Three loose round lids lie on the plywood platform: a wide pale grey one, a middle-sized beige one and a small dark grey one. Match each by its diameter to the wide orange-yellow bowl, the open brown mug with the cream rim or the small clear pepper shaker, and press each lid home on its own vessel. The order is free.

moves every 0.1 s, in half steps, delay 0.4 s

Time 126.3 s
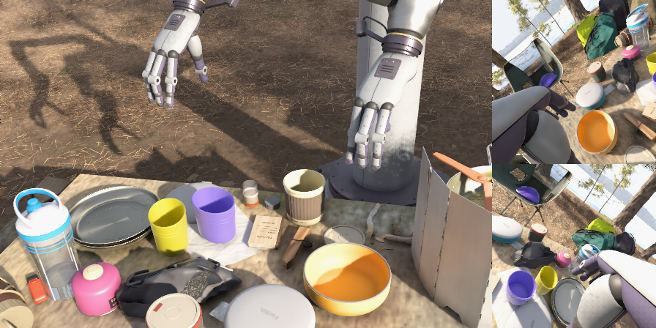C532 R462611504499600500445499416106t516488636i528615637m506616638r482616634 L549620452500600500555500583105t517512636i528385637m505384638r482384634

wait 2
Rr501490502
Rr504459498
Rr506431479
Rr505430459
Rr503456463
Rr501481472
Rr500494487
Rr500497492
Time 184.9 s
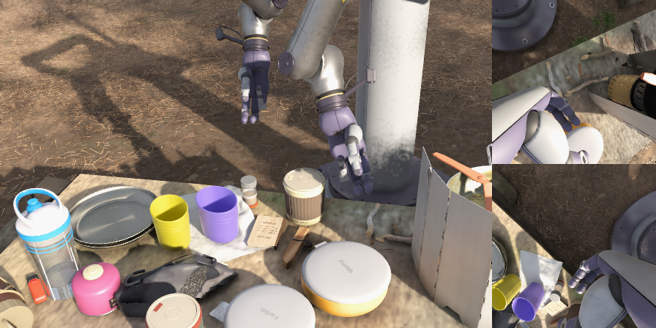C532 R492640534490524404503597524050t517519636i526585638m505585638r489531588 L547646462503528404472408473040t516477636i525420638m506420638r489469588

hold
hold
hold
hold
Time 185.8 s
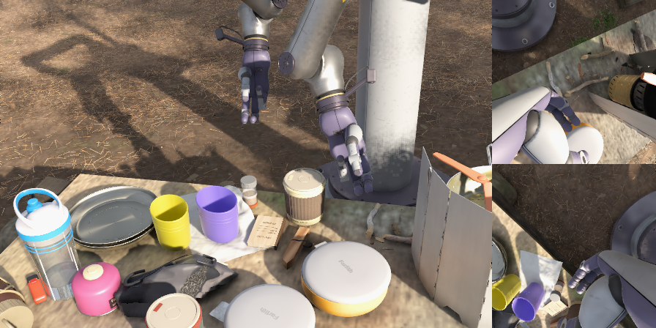C532 R492640534490524404503597524050t517519636i526585638m505585638r489531588 L547646462503528404472408473040t516477636i525420638m506420638r489469588

done
